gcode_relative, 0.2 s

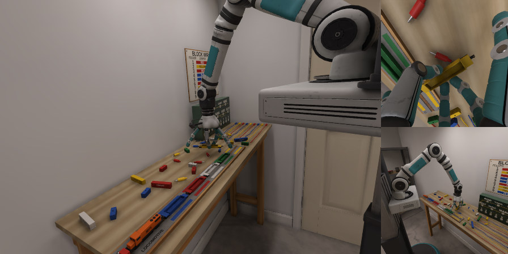R 566 17 51, 0 0 -100, 55 -84 0, 20, tips 0 -19 147, 104 -34 136, 10 14 147, -10 15 147, -103 -34 137. Base. Camera -109 619 370, 78 -57 -24, -60 -79 -9

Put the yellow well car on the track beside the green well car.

G91 G1 X-13.5 Y-19.8 Z0.1 A0.0 B0.0 C-20.3 S5.1
